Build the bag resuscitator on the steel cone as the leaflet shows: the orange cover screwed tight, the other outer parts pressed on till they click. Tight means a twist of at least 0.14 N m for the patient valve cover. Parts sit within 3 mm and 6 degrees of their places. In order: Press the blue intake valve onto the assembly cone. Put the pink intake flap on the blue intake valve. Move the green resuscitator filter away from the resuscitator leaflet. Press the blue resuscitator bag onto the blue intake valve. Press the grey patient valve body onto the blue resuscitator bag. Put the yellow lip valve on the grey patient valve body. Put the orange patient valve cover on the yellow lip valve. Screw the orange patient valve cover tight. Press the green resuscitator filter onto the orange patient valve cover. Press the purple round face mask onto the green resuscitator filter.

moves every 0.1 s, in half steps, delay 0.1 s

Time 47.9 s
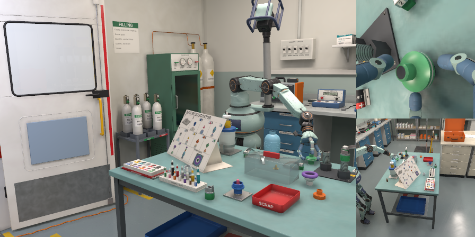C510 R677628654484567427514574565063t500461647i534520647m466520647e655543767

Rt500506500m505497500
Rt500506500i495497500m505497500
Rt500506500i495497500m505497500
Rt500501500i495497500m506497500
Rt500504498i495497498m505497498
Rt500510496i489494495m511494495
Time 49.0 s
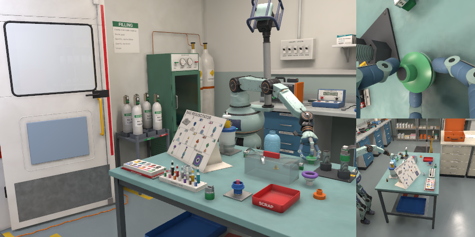C510 R677628654484567427514574565046t500470646i527516646m473515647e655543767

R496470500500502500500
R485438501502504499500
R463420503502506499500
R441420508502508499500
R428422509504510498500
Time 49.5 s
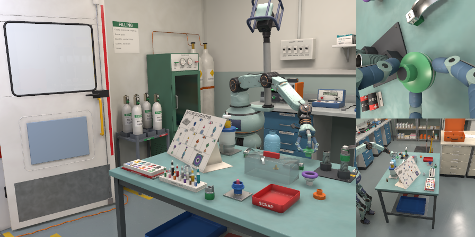C510 R672615655482567428517574565046t500470646i527516646m474515647e653532767

R420428511504512498500
R413436512504514498500
R411442511504516500500
R409452512504518500500
R403460513503518501500
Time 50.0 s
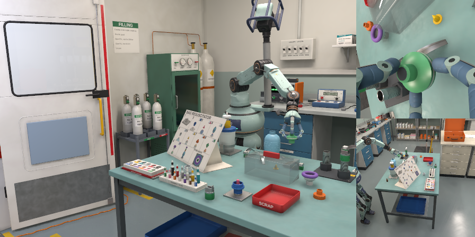C510 R649597657474570433526572565046t500470646i527516646m474515647e642511769

R398476513503518501500
R396494512502518499500
R396516512502518499500
R400528512501518502500
R405542512501518502500
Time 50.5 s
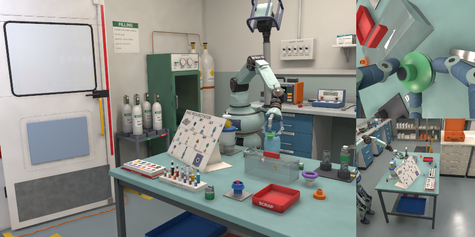C510 R621596661464571439537571561046t500470646i527516646m474515647e630503770

R409552512501516502500
R413562512501516502500
R420568511500514500500
R429574510498512501500
R439578509498512501500
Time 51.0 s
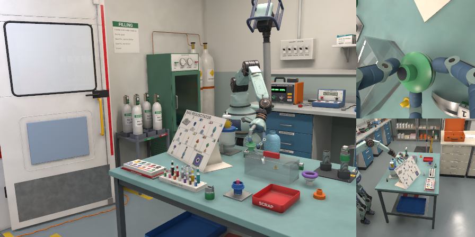C510 R597611664455571445545571555046t500470646i527516646m474515647e620512766

R460570505
R477558503501506502500
R488542502
R494530501
R500514500t500513496i484489493
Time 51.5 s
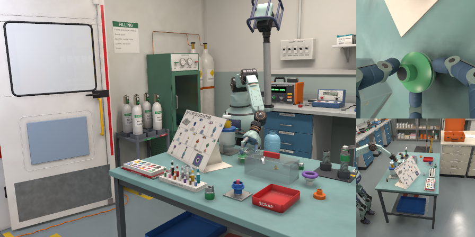C510 R588627665451570448547571552046t500470646i527516646m474515647e616525762

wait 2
R500502500
Rt500510497i487492495m513493495
Rt500504499i496497499m504498499
Rt500499500i501501500m499501500
Rt500497500i503502500m497502500
Rt500495500i504503500m496503500
Rt500492500i507504500m492505500
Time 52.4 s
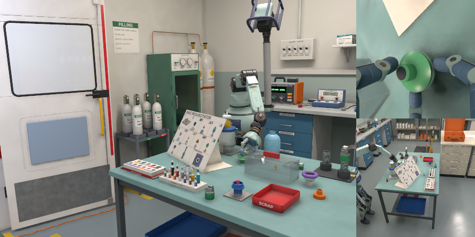C510 R588628665451570448547571552051t500466647i530517646m472516647e616526762

Rt500494500i505503500m494504500
Rt500497500i503502500m496502500
hold
hold
R516476517
R533450532t500505500i496498500m505497500
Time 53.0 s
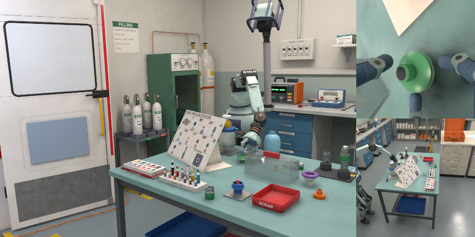C510 R588628665451570448547571552064t500460647i535520647m465520647e616526762

R539422531506498495500
R538408525517496489500t500505500i496498500
R543406522526494484500t500501500i499499500m501500500
R552416522529492482500t500504499i494497499m506497499
R559428523532492479500t500502500i498498500m502499500
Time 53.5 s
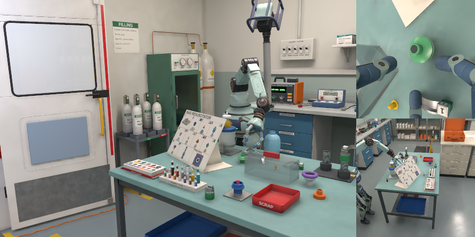C510 R598609673458578454550562561054t500465647i531518647m470517647e619506769

R562440524534490478500t500505499i494496498m506496498
R565448525533488476500t500500501i500500501m499500500
R566452526530488475500
R571458528530488475500m497502501
R576460528530488475500t500499500i501501500
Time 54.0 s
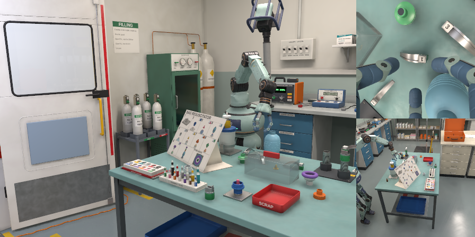C510 R615594681478594476552532579048t500468647i528516647m473515646e621497773

R579470531528488476500
R576484532526490477500
R552512522520492483500
R524536508512496489500
R505532502
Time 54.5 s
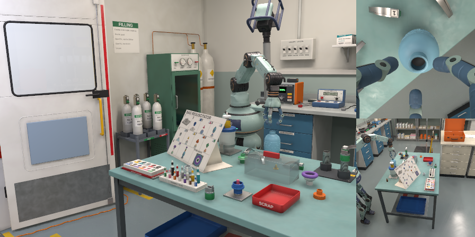C510 R634588689497600498547503588050t500467647i529517647m471517647e625499772

hold
hold
hold
R503514501t500501500
R503530501t500504499i495497499m505497499
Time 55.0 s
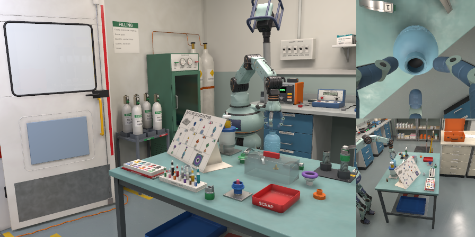C510 R635592689500600500547500588050t500467647i529517647m471517647e624502771

R503536501t500505500i496497500m504498500
R501532502t500505500i496497500m504498500
R501520502t500504500i496498500m503498500
Rt500505500i496498500m504498500
R500500500t500504500i496498500m504498500
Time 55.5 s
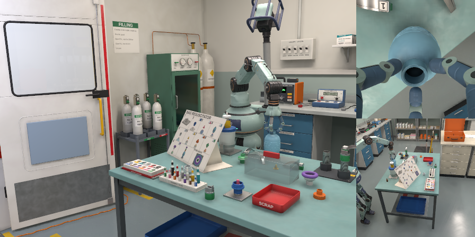C510 R635600690500600500547500588040t500473646i524514646m476514646e625505769

Rt500501500i499500500m500499500
Rt500504498i495497498m505497498
Rt500507497i491494496m509495496
R499496503t500504499i495497498m505498498
R497472508500502500500m503498499
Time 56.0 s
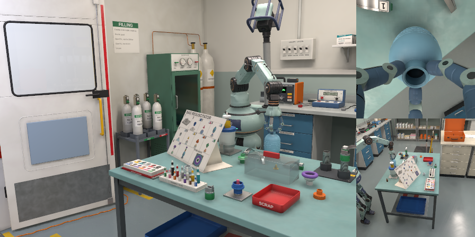C510 R635600690500600500547500588030t500477646i520512646m480511645e625505769

R493446522499508498500t500504499i495497498m504498499
R481438550499516498500t500506498i493496497m506497498
R470444577502524499500i492495497m507496497
R465454588503530501500t500507497i491494496m508495496
R463462589501534502500t500508497i490493496m509495496
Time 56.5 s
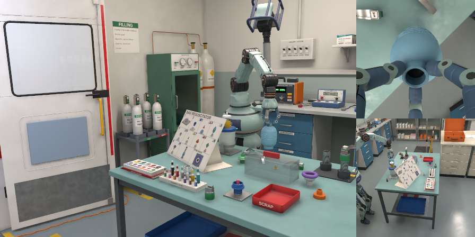C510 R631588700501600500557500582029t500477646i519512646m481511645e622489778

R461470586500536500500
R461472581502538499500i491494496
R463476576502538499500
R463478571503538501500
R464478569503538501500
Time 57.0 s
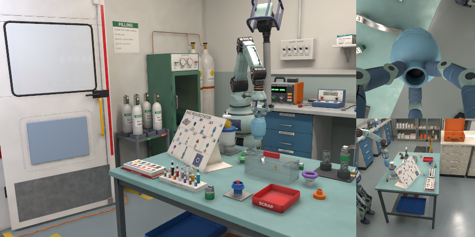C510 R621580722501600499581500559028t500478646i519511646m481510645e616471796

R462478565503538501500
R460480562502536499500
R458480558502536499500
R457480556503536501500
R456480555501536502500
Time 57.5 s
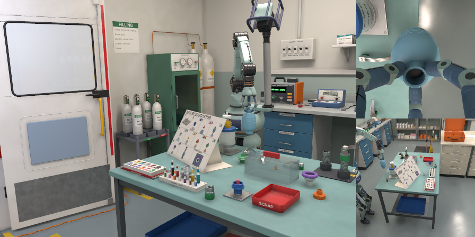C510 R610575740501600500596499527027t500478646i518511646m481510645e611461810

R453480552500536500500
R451480548502536499500
R446480548503536501500
R445480547501536502500
R443478546501536502500
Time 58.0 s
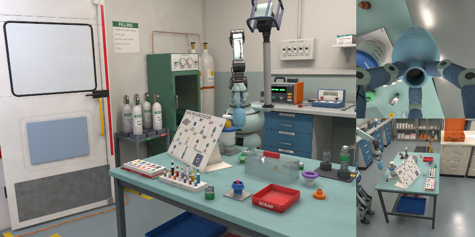C510 R597570754501600500600499493027t500479646i518511646m481510645e608456823

R437478544502538499500
R433478544502538499500
R430478543501536502500t500506497i493495496
R424476544501536502500
R419476547501536502500m508496497
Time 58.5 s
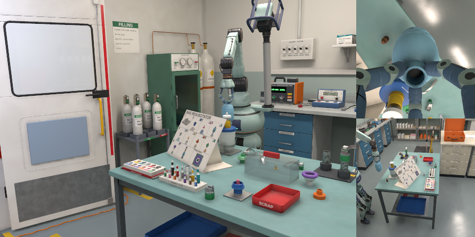C510 R580564766501600499592499460027t500479646i518511645m481510645e607453833

R414474547501534502500i492495496m509496496
R411472545503532501500t500507497
R411474542503526501500m509495496
R420480537501520502500
R453488522
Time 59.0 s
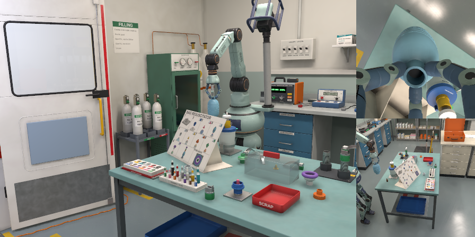C510 R557557778501600500575499434026t500479645i518510645m481511645e604453837

R486494507501504502500
R500498500
hold
hold
B501498500
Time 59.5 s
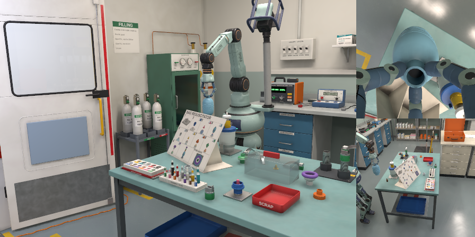C510 R551555781500600500571500430026t500479645i518510645m481510645e603453837

B502494500
B504489500
B506484500
B508480500
B510477500
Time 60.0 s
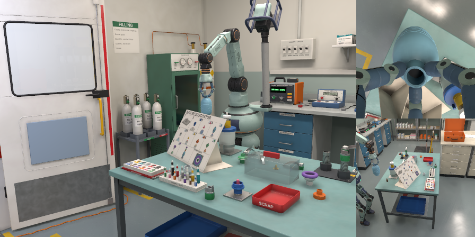C510 R547555783500600500571500430026t500479645i518510645m482510645e599453839

B511474500
B512471500
B512468500
B513465500
B514464500
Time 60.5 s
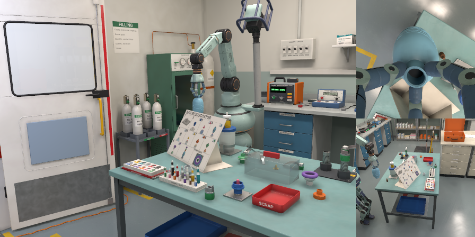C510 R532556788500600500572500430026t500479645i518510645m482510645e584453845

B515463500
B516462500
B516462500
B515463500
B514464500
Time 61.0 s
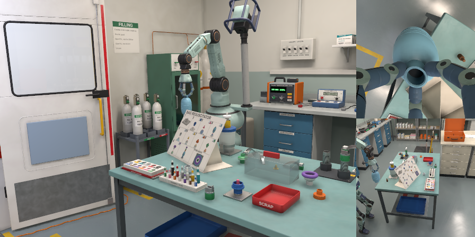C510 R511556796500600500572500430026t500479645i518510645m482510645e564453852

B514465500
B513467500
B512469500
B511472500
B510475500
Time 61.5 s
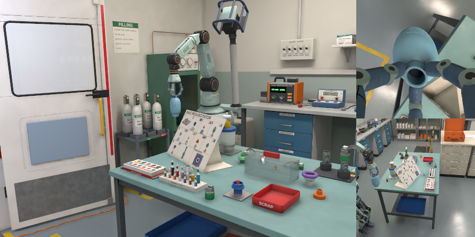C510 R492556803500600500572500430026t500479645i518510645m482510645e545453860

B509479500
B507483500
B505487500
Ri492496497m508494496 B503492500
B502496500
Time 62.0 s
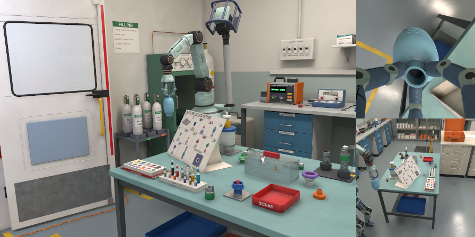C510 R482556808500600500572500430026t500479645i518510645m482510645e534453864

hold
hold
hold
hold
hold
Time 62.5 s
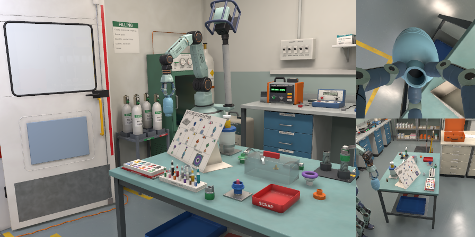C510 R481556808500600500572500430026t500479645i517511645m481510645e533453864

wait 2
B502499501
B506496503
B510494505
B514492507
B518489509
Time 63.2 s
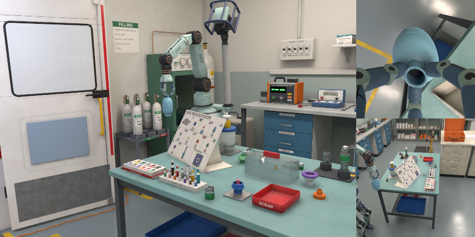C510 R479555807500600500572500431026t500479645i517511645m481510645e531453863

B521487511
Ri493495497m509496496 B524485512
B528483514
B532481516
B535479518
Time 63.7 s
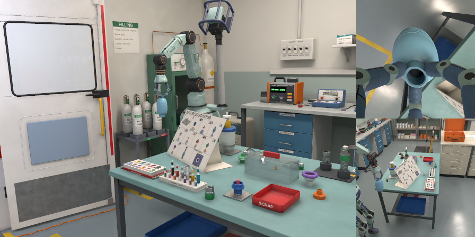C510 R469555800500600500575500434026t500479645i518511645m482510645e518453859

B539477520
B541475521
B544474522
B547472523
B549471525
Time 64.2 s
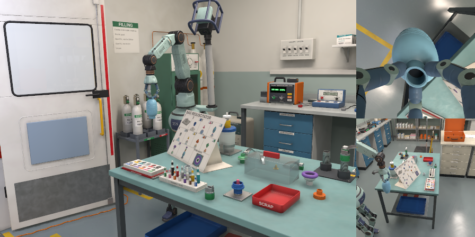C510 R451555787500600500580500440026t500479645i518511645m482510645e496453849

B552469527
B554468527
B556467528
B558466529
B560465530
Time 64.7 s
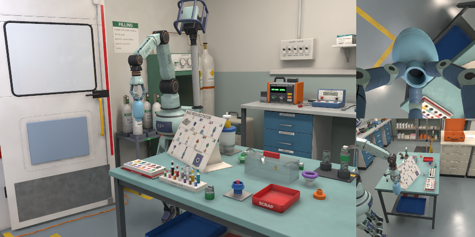C510 R429555768500600500585500448026t500479645i518511645m482510645e468453834

B562464531
B563464532
B563464532
B564462532
B565461533
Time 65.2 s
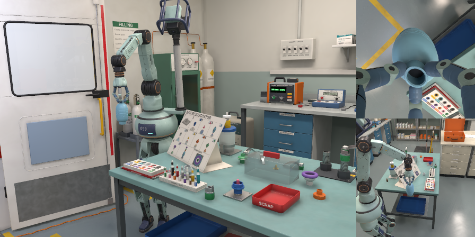C510 R407556742500600500591500458026t500479645i518511645m482510645e437453812

Rt500506498i493494496m508494496 B566461533
B566462533
B566462533
B565463533
B564463532
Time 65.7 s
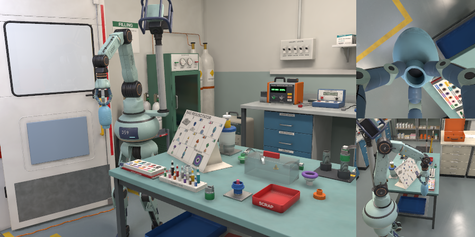C510 R386556712500600500595500470026t500478646i518510645m482509645e407453786

B564463532
B562463531
B562464531
B561465530
B558466529
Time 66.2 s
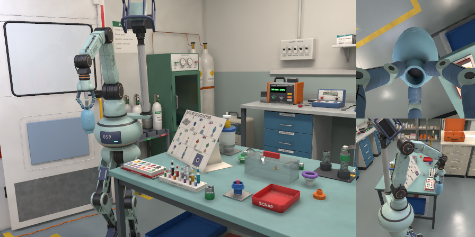C510 R369555681500600500598500482026t500478646i518509645m482509645e382453757

Rt500507497i492497497m508496496 B556467529
B555468528
B553469527
B550470525
B547471524
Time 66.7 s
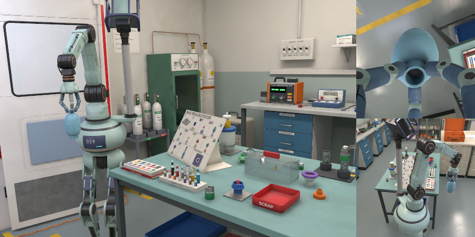C510 R358556652500600500600500492026t500478645i518510645m481509645e362453729

B544473522
Ri493494496 B542475521
B539478519
B535480518
B531481516
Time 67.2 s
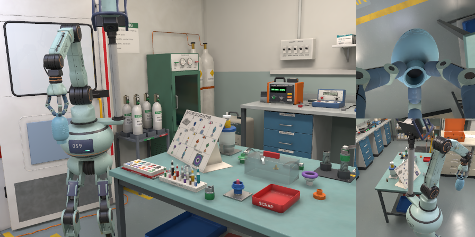C510 R351556629500600500600500500026t500478645i518510645m482509645e349453706

B528482515
B525484513
B522487511
B518490509
B514492507
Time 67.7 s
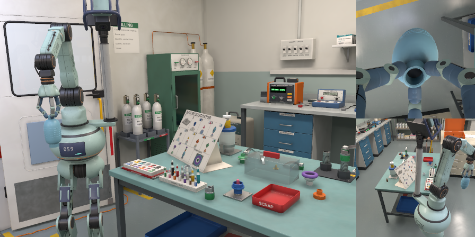C510 R348556614500600500600500506026t500478645i518510645m482509645e342453691

B510494505
B506496503
Ri492496496 B503498501
hold
hold
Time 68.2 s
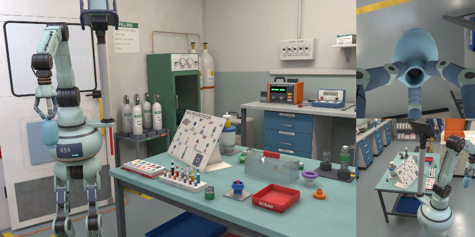C510 R347556609500600500600500507026t500478645i518510645m482509645e340453686

hold
hold
hold
B502499502
B505497506
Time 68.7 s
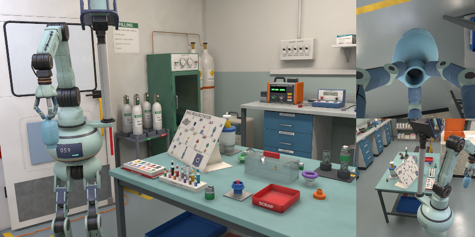C510 R347556609500600500600500507026t500479645i518510645m482509645e340453686

B508495511
B512493517
B516490522
B520488526
B524486530
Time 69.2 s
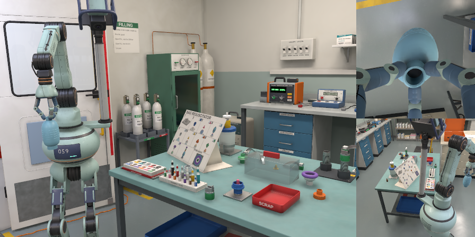C510 R350555604500600500599500513026t500479645i518510645m482509645e338453680

B528485535
B531483540
B534481544
B537479548
B540478553
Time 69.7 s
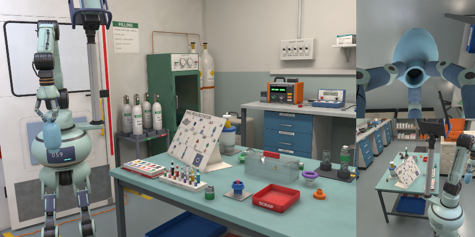C510 R358555589500600500596500528026t500479645i518510645m482509645e335453664

B543477557
B547475560
B549474563
B552472567
B555471570
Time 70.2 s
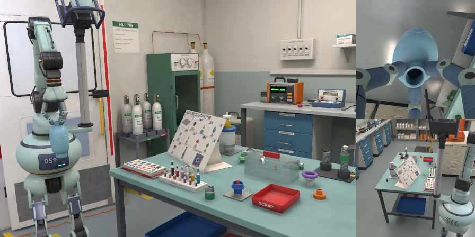C510 R374555570500600500588500548026t500479645i518510645m482509645e335453639

B557470572
B559469575
Rt500507497i492496497m508497497 B561469578
B562468580
B564467582
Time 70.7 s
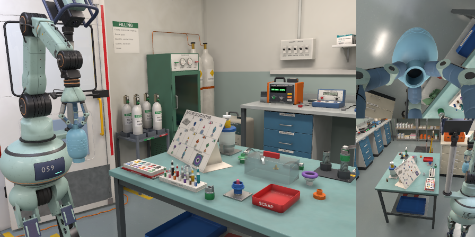C510 R399555551500600500571500571026t500479645i518510645m482510645e343453608

B565467583
B566467584
B567466586
B567466586
B568465586
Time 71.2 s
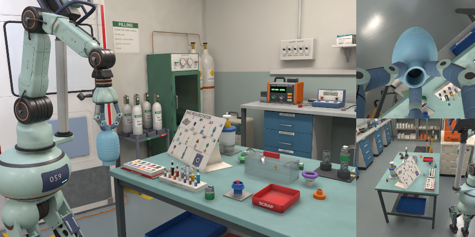C510 R434555540500600500545500589026t500479645i518510645m482510645e362453576

B568465586
B568466586
B567466586
B566466584
B565467584
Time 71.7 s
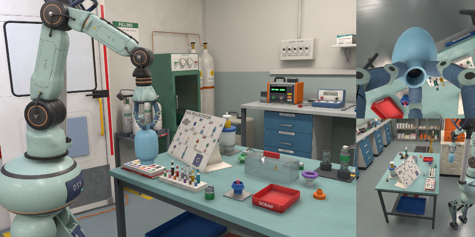C510 R470556540500600500514500599026t500479645i518510645m482510645e391453551

B564467582
B564467582
B562468579
B560469577
B559469575
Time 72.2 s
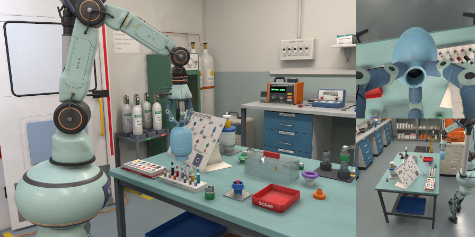C510 R503556551500600500483500599026t500479645i518510645m482510645e424453537

B556470573
B554472569
Ri491496496m509496496 B552473567
B549474563
B546475559
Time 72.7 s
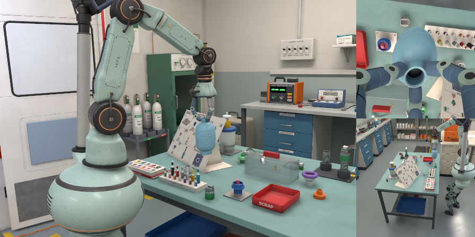C510 R527556568500600500458500591026t500479645i518510645m482510645e455453534

B543476556
B539478551
B536480547
B533482543
B530483539
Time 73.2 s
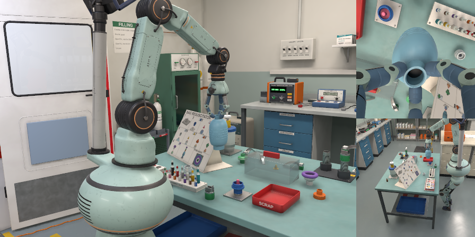C510 R542556585500600500441500581026t500479645i518511645m482510645e479453538

B526485534
B523487530
B519489525
B516491521
B512493516
